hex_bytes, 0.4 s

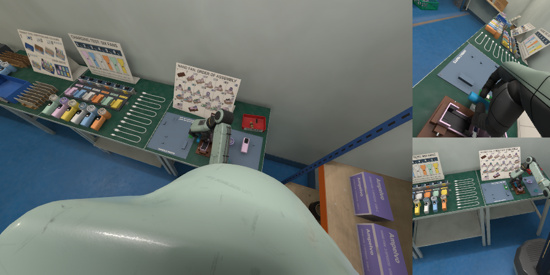R -43 777 447, -1 100 1, -94 -1 35, 5, tips 22 38 128, 25 69 130, 8 54 76, -13 51 67. Base. Head 19 60. Camera 1649, 0 87 50, 100 0 0

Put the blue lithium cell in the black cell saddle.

8D4643884800800800FFF800800800800800800800800800800800800800800800800800
